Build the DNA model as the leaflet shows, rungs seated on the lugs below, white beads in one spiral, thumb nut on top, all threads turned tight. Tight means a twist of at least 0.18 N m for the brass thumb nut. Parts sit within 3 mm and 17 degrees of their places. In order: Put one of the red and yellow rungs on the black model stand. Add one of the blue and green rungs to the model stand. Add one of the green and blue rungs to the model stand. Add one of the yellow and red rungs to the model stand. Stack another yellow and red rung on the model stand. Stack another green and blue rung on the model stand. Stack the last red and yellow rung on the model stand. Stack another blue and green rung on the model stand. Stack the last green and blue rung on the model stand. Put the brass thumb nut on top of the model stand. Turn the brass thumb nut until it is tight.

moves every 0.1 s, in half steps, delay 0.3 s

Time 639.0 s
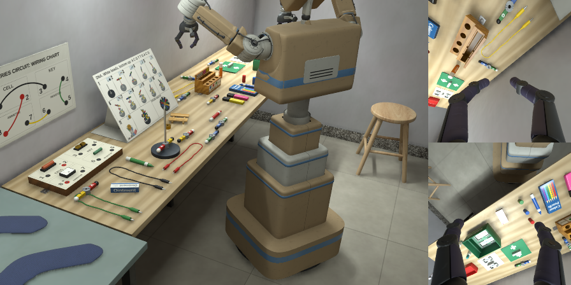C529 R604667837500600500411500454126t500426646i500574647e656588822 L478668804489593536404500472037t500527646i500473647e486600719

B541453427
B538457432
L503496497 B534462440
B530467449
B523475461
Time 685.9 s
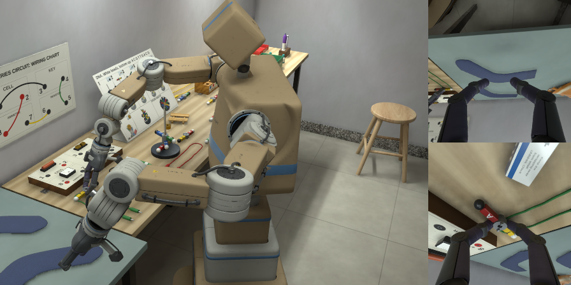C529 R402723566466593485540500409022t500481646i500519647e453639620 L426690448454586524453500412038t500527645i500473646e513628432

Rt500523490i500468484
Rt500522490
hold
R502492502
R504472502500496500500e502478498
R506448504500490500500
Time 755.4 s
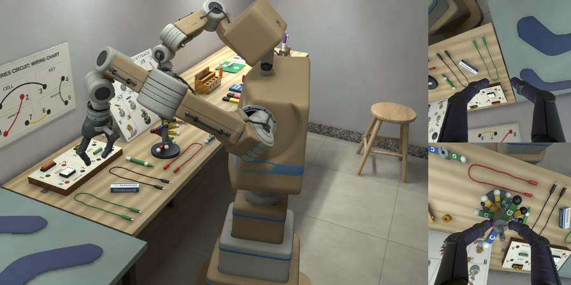C529 R462687639500600494476494403033t500476645i500525646e506601675 L424668525485598514434500425038t500528646i500473647e478599482

R514448499500494502500
R517430504500486502500
R515428511503476503500
R504454520503468505500
R493482526502464508500
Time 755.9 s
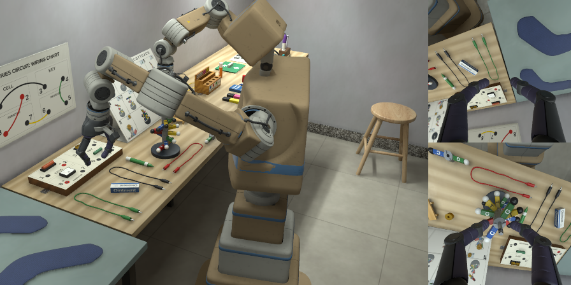C529 R464678639499600494480494402037t500473646i500527646e510596675 L424668525485598514434500425038t500528646i500473647e478598482

R486500532500462508500
R487504534500462510500
R486504532502462510500
R488504531500460510500e509500512
R490504531500460510500
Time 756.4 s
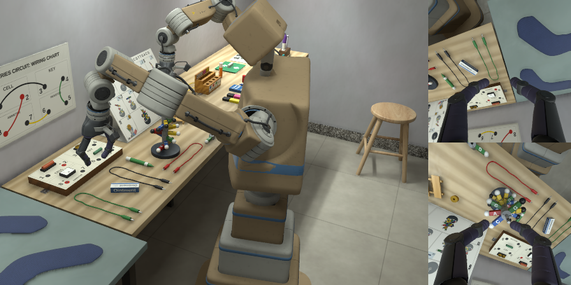C529 R462673645494600494512495401037t500473646i500527646e514593677 L424668525485598514434500425038t500528646i500473647e478599482

R495504532498462511500
R501506533498462509500e511522539
R509510533496460509500
R519514533496460509500
R530516534496460509500e528528553
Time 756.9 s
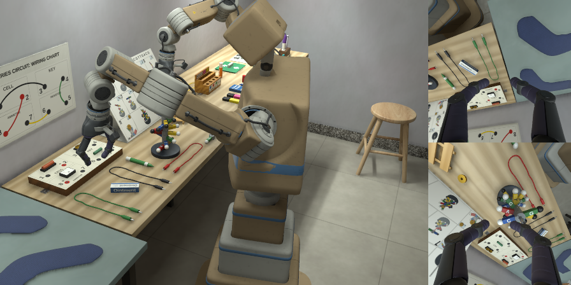C529 R459674652489599491542496409037t500473646i500527646e517593681 L424668525485598514434500425038t500528646i500473647e478599482

R540518534495462507500e533534556
R550522534495462507500e539540557
R561526536495460507500e548544559
R569528536495460507500
R578530536493462506500
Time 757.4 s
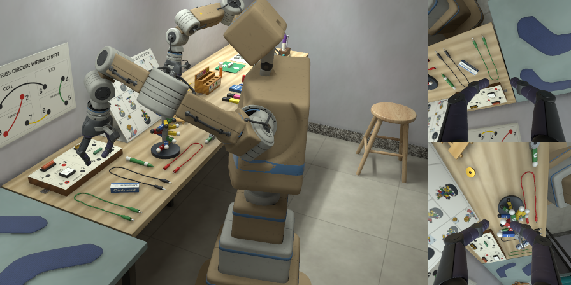C529 R467680662486597482573498432037t500473646i500527646e527602698 L424668525485598514434500425038t500528646i500473647e478599482

R587532534493460506500
R592534535493460504500
R594536535493460504500
R594538535492460502500
R593542531492460502500
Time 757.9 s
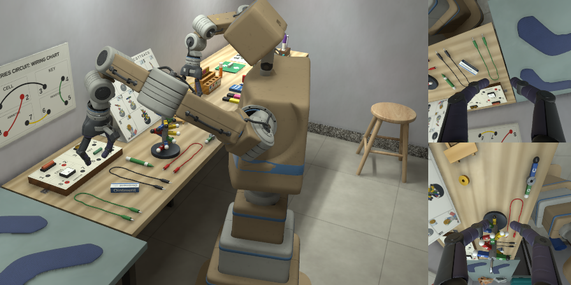C529 R487688671489595471592500462037t500473646i500527646e545615712 L424668526485598514434500425038t500528646i500473647e478599482

R575558516494464501500
R557574500496470501500
R532568487498480500500
R513548483500490500500e488516501
R503526487502496500500e484508500
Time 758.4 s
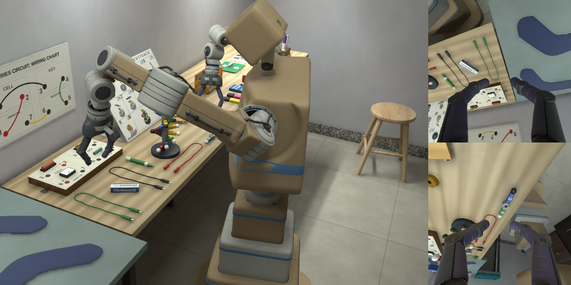C529 R507702676497593463600500493037t500473646i500527646e561632718 L424668526485598514434500425038t500528646i500473647e477599482

R500512492e488504501
hold
R502498498500500500500
hold
hold
